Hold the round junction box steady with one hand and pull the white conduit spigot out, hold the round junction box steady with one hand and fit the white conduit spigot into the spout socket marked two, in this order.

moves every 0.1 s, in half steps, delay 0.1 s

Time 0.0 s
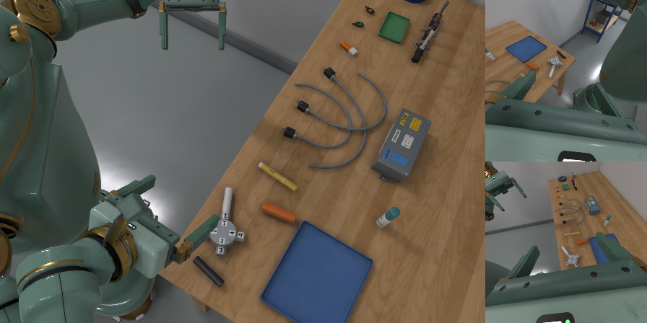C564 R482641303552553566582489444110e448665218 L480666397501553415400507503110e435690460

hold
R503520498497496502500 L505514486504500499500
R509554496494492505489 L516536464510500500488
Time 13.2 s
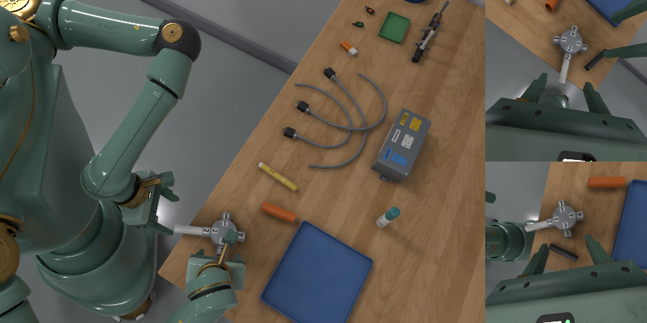C564 R497720299506587550599500488069e443688222 L469719321548588495490499400070e474649386

hold
R498498501
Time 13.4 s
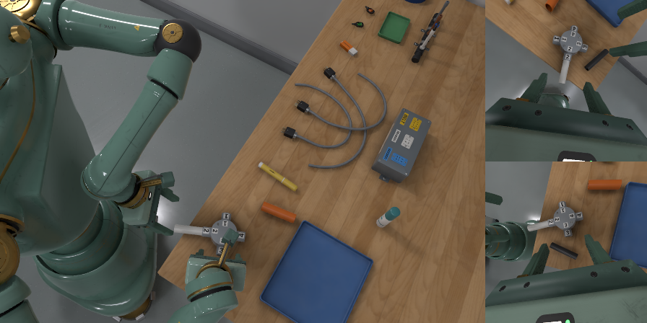C564 R497718299506587550599500488069e443687222 L470719321548588495490500400070e474649386

hold
hold
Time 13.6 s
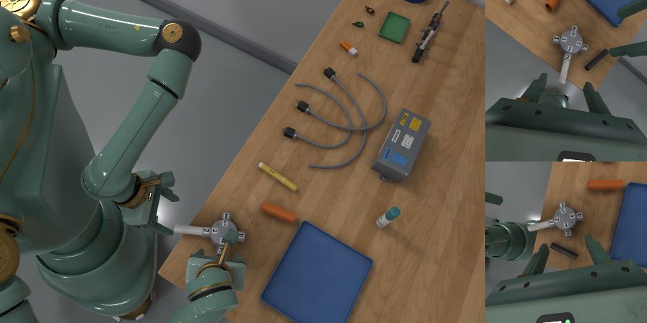C564 R497718299506587550599500488069e443687222 L470719321548588495490500400070e474649386

hold
hold
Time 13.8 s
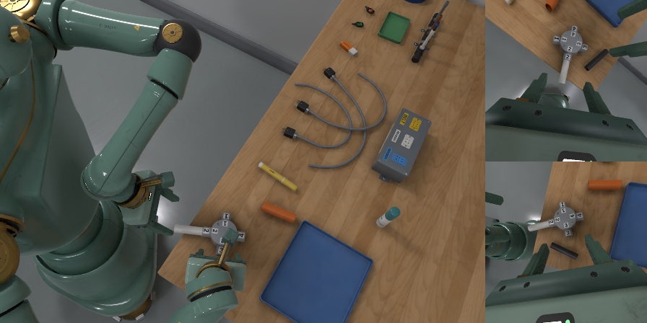C564 R497718299506586550599500488069e443687222 L470719321548588495490500400070e474649386

hold
hold
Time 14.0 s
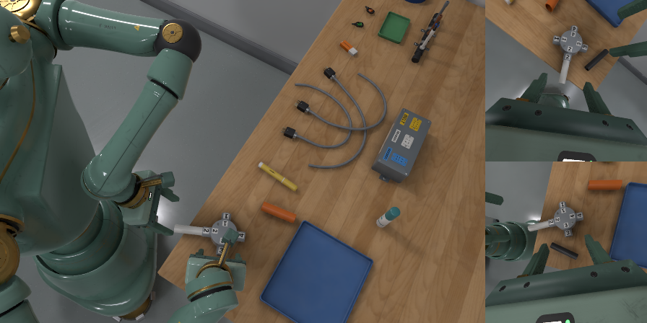C564 R497718299506586550599500488069e443687222 L470719321548588495490500400070e474649386

hold
hold
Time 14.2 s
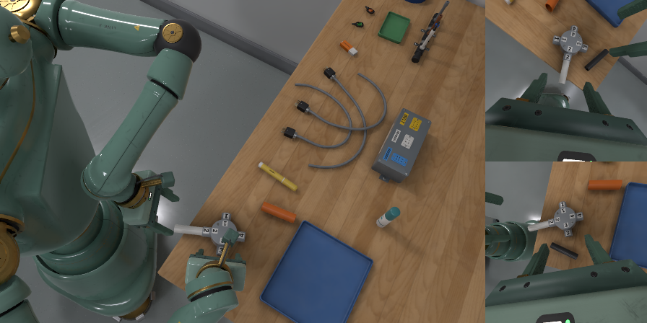C564 R497718299506586550599500488069e443687222 L470719321548588495490500400070e474649386

done
